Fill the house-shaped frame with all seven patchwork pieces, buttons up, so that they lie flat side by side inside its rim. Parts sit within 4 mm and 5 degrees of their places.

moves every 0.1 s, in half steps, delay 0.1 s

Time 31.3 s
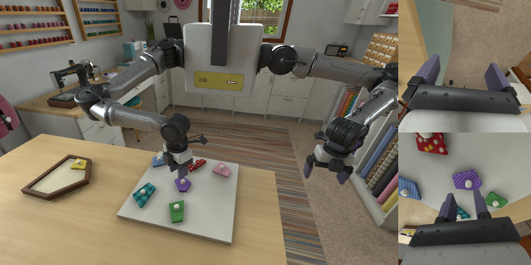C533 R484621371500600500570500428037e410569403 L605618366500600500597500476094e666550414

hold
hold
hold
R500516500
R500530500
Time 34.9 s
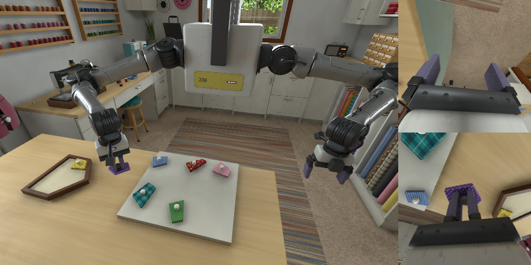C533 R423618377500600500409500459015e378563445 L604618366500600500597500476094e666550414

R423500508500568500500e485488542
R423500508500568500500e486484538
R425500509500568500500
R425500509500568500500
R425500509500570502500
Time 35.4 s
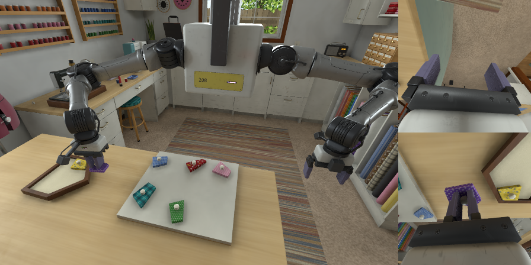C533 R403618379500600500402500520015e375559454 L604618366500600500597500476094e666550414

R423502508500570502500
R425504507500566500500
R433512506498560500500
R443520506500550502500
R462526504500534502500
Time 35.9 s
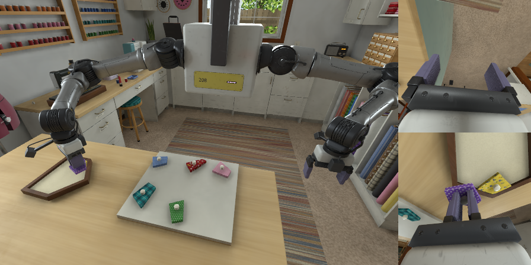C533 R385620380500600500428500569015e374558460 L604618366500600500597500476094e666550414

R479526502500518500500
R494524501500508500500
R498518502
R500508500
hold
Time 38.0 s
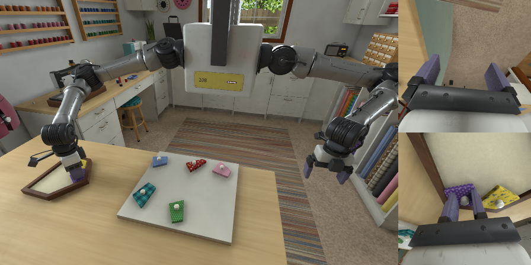C533 R383633381500600500434500575030e375563459 L605618366500600500597500476094e666550414

hold
R500494500
R500482500
R502466498
R509450496
R531444490
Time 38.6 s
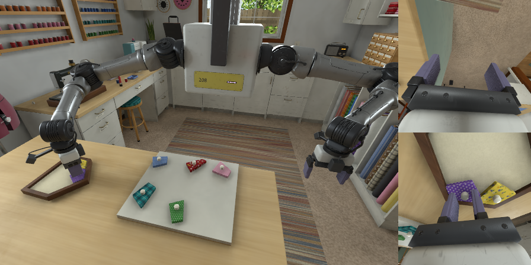C533 R383627381500600500434500575030e374560459 L604618366500600500597500476094e666550414

R557444481
R580454472500498500507
R593470467e510506453
R597486467500496498500
R599496468
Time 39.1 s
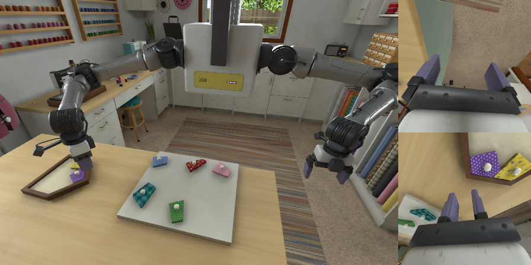C533 R401617375500600499433500574030e375560454 L604618366500600500597500476094e666550414

R599500468
R599502468500498500500
R597500467500496500500
R597500467500496500500
R597504467
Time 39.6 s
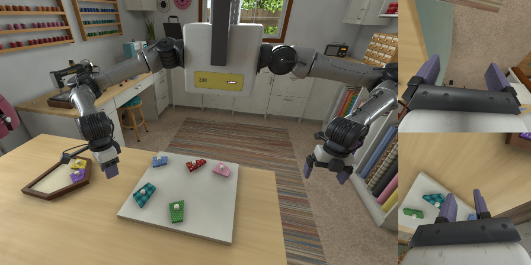C533 R429617366500600500431500572037e384568434 L604618366500600500597500476094e666550414

R597510467500498500500
R590516470500496500500e546520436
R577518475
R555518481
R533516491
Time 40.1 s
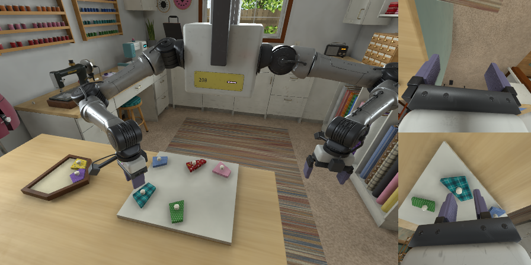C533 R450620359500600500430500571037e395573420 L605618366500600500597500476094e666550414

R515510497
hold
hold
hold
R500516498
R500532498
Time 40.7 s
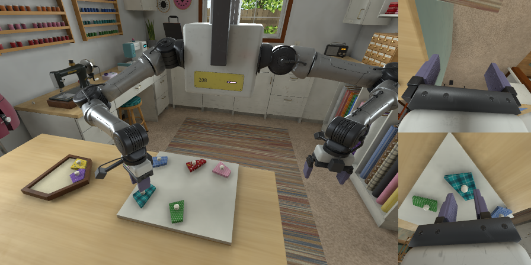C533 R451622359500600500429500571037e396574419 L604618366500600500597500476094e666550414

R500540500
R500538502500498500473
R500532502
R500522500
hold
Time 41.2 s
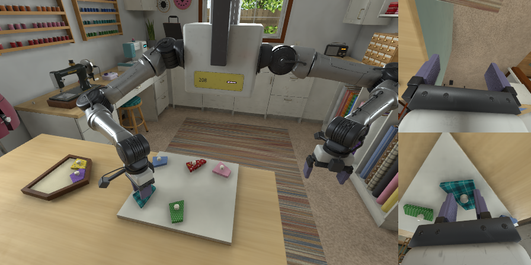C533 R452631359500600500429500570035e398578420 L605618366500600500597500476094e666550414

hold
R500500500
hold
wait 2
R500490500
R500476500
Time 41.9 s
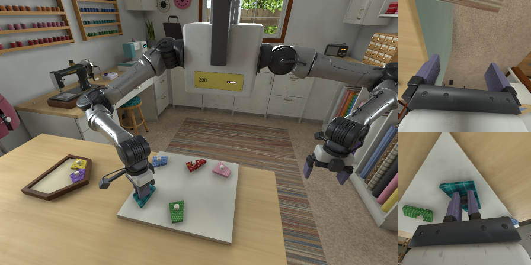C533 R452631359500600500429500570015e398578420 L604618366500600500597500476094e666550414

R492460500500496500500
R479450502500488500500
R448450505500470500500
R420456510502452500500
R397470511502440500500
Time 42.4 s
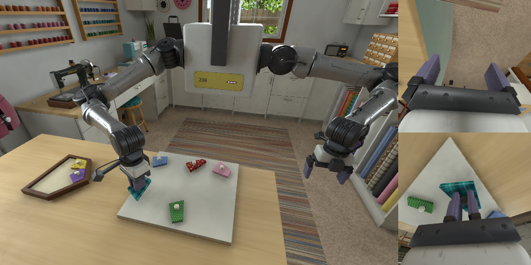C533 R445621359500600499419500559015e391571424 L605618366500600500597500476094e666550414

R389486511500434500500
R387496513500434498500
R389500513500432500500
R387500513500432500500
R387500513500432500500
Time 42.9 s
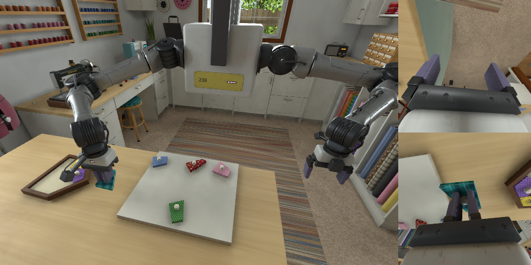C533 R419618362500600500401500511015e383564435 L604618366500600500597500476094e667550414

R387500513498432500500
R389500511498430500500
R387500511500430502500
R387500513500432502500
R387502513500432500500
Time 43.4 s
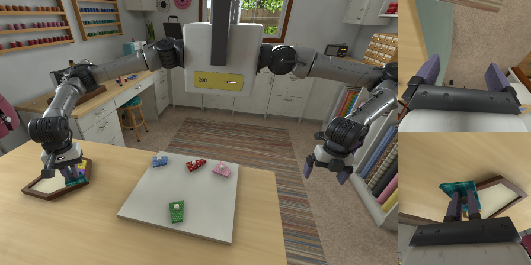C533 R387618365500600500416500446015e377558446 L604618366500600500597500476094e666550414

R391504514500432500500
R401512512500438502500e498490502
R418520509500448502500
R446526505500464500500
R471528502500480500500
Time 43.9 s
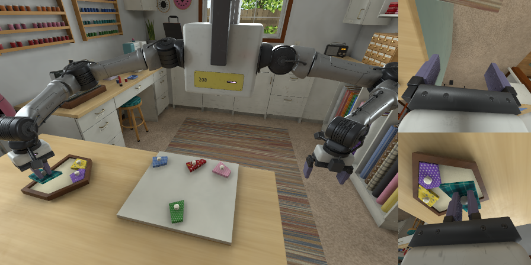C533 R362621368500600500454500411015e377557446 L604618366500600500597500476094e666550414

R487524501
R496518501
hold
hold
hold
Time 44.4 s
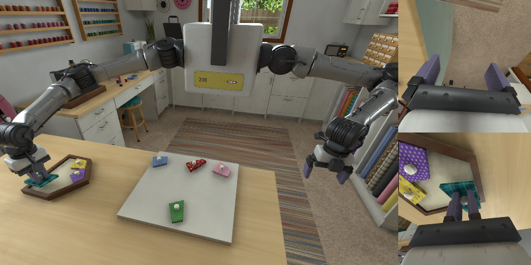C533 R359625368500600500459500409015e377559445 L604618366500600500597500476094e666550414

R502500500500498500500
hold
R500500500
R500502500
R500510500
R502522500
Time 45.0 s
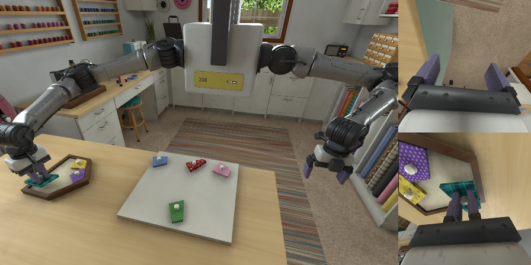C533 R359626368500600500460500408015e377559445 L604618366500600500597500476094e666550414

R502526500
R502522500
R500518502
R498514502
R500510500
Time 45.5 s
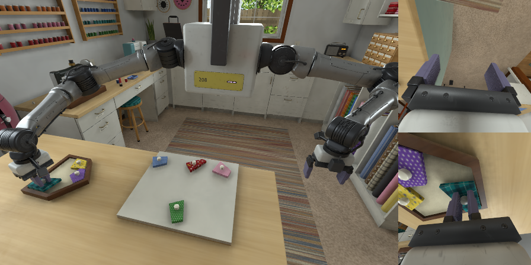C533 R360631368500600500460500408015e378562444 L604618366500600500597500476094e666550414

R500506498
R500504500
hold
hold
R500500500500498500515
hold
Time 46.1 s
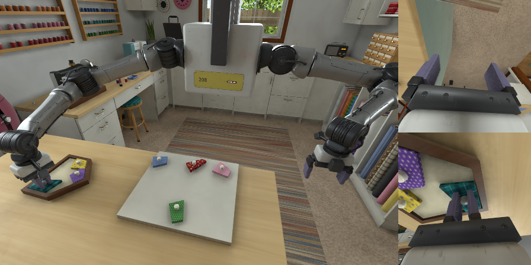C533 R360632368500600500460500409015e378562444 L604618366500600500597500476094e666550414

hold
hold
hold
hold
R500494500
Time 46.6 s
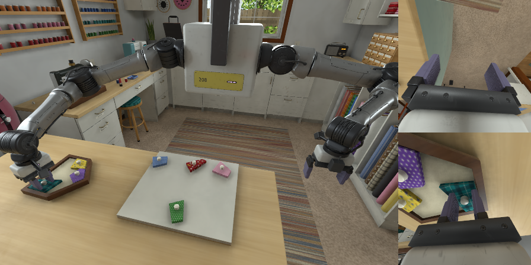C533 R359632368500600500460500408030e378562444 L604618366500600500597500476094e666550414

R500484500
R504466501
R512452501
R536444506
R568444508
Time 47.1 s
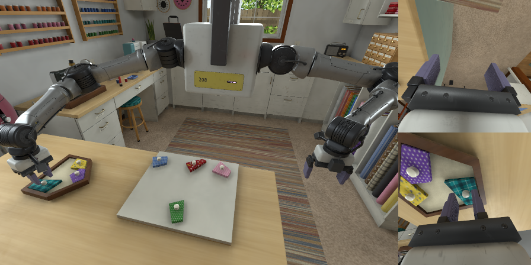C533 R363623369500600500460500408030e376558447 L604618366500600500597500476094e666550414

R594456512500502500506
R608472513
R614488514
R616496514
R616502514
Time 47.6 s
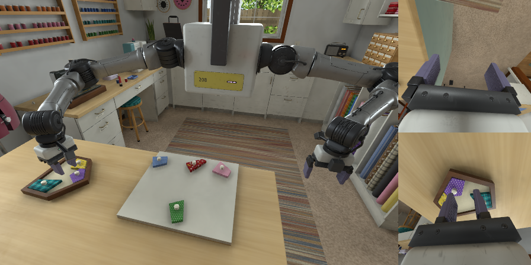C533 R389616372500600499460499408036e375556452 L604618366500600500597500476094e666550414

R616502514
R618500515e507508477
R616500514
R614500514
R614502514
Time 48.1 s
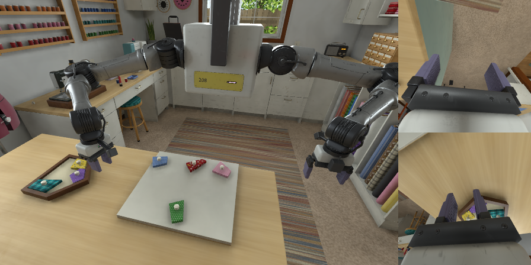C533 R419616376500600500460500409036e377559446 L604618366500600500597500476094e666550414

R616502514
R614500514500502500500
R614500514
R614500514
R616500514e546526430
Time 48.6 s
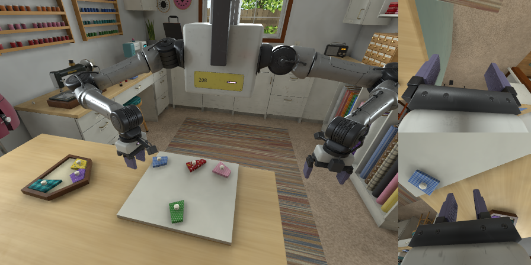C533 R449617380500600499459499409036e385567431 L604618366500600500597500476094e666550414

R614500514
R614500514
R614500514
R616500514
R614500514
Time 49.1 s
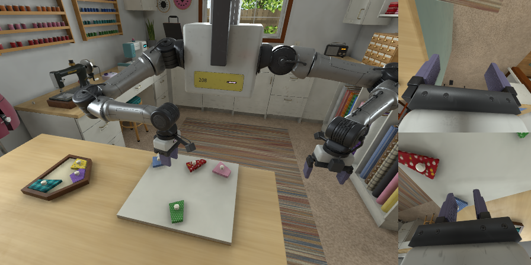C533 R478616384500600499459499409036e402575413 L604618366500600500597500476094e666550414

R613500516
R614500514
R616504514500502500500
R614510514e603518450
R605516514e592496452
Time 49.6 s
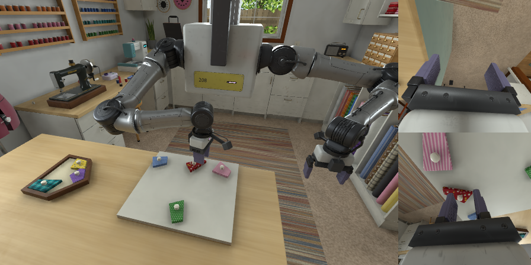C533 R508618388499600500458500409036e427581398 L605618366500600500597500476094e666550414

R588518510e580492462
R562518507e558502479
R538514506500500498500
R516508503
R504504501
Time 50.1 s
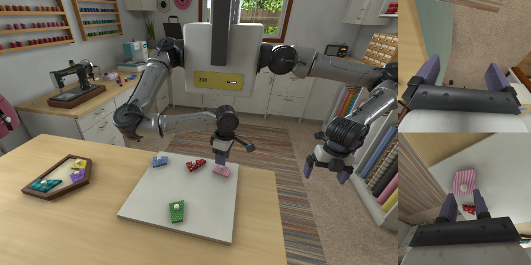C533 R522621390500600500458500409036e441582393 L605618366500600500597500476094e666550414

hold
hold
R500516500
R500532500
R500542502
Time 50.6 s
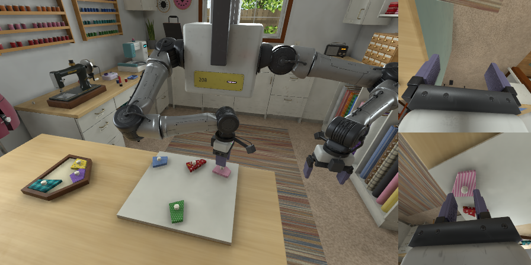C533 R522625390500600500458500409036e441583394 L604618366500600500597500476094e666550414

R500540500500500500474
R498530500
R498520500
R500510500
hold
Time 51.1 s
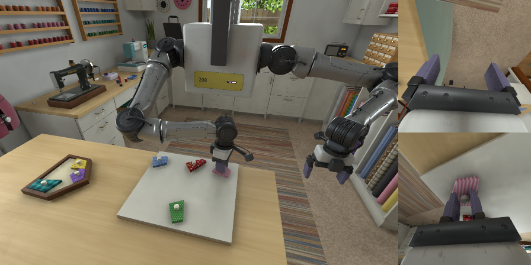C533 R522631390500600500458500409020e441586395 L604618366500600500597500476094e666550414

hold
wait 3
R500488500
R498476500
R492460498500502500500
R478452499500504500500
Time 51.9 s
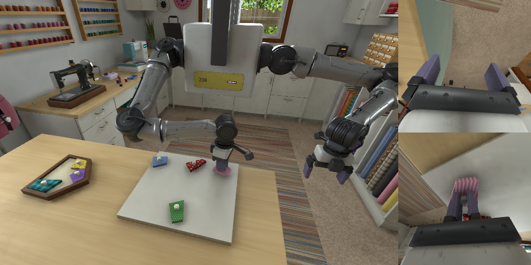C533 R522628390500600500458500409015e440584394 L605618366500600500597500476094e666550414

R447450499500510500500
R417456497500516500500
R396472496502520500500
R388486497502522500500
R386496496500524500500
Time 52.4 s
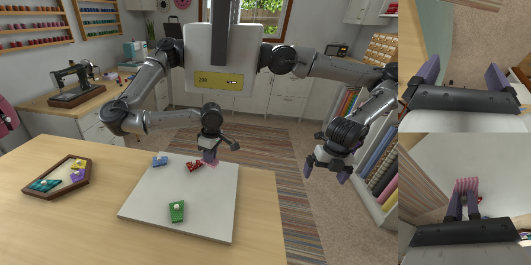C533 R504618389501600500447500415015e420578400 L604618366500600500597500476094e666549414

R384500496500524502500
R384502496500524502500
R386500496500522500500
R386500496500522500500
R386500496500522500500
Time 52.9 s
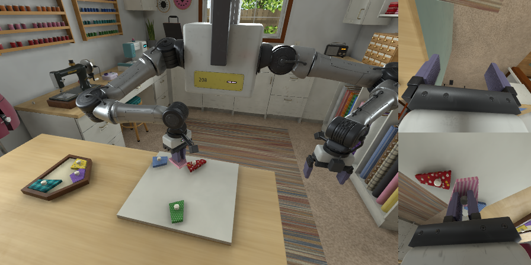C533 R474618388501600500430500428015e395573419 L604618366500600500597500476094e666549414

R384502496502524500500
R384500496502524500500
R384500496500524500500
R384500496500524502500
R386500498500522502500
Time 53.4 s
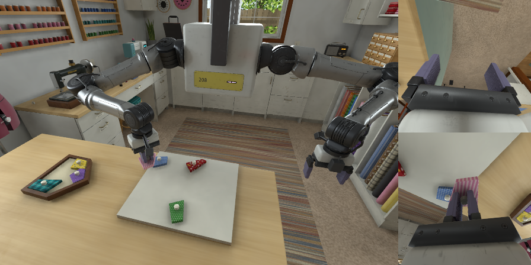C533 R444618387501600500417501445015e380565441 L604618366500600500597500476094e666549414

R386500496500522500500
R386500496500524500500e475466562
R384500496500524500500e480468555
R384500496500522502500e483470550
R384500496500522502500
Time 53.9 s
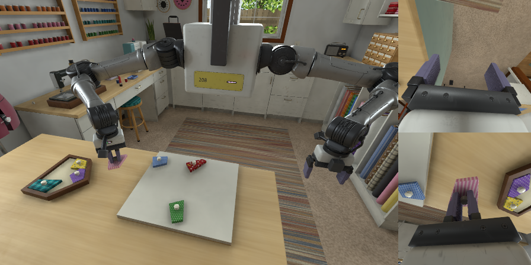C533 R415618386501600500407501463015e374557456 L604618366500600500597500476094e666550414

R386500496500524502500
R386500496500524500500
R386502496500522500500
R388504497500522500500
R400512497500520502500
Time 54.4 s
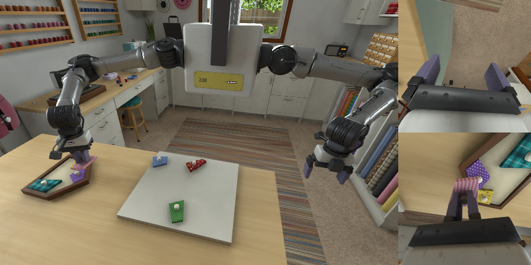C533 R385618385501600501402501483015e372553463 L604618366500600500597500476094e666550414

R415520496498518502500
R443526498500512502500
R469528500
R490524498
R498518500500500500500
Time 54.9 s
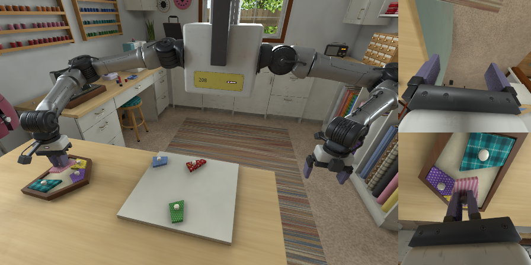C533 R369624384500600500400500494015e373555462 L604618366500600500597500476094e666550414

hold
hold
hold
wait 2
R500512498498502500500
R500522498
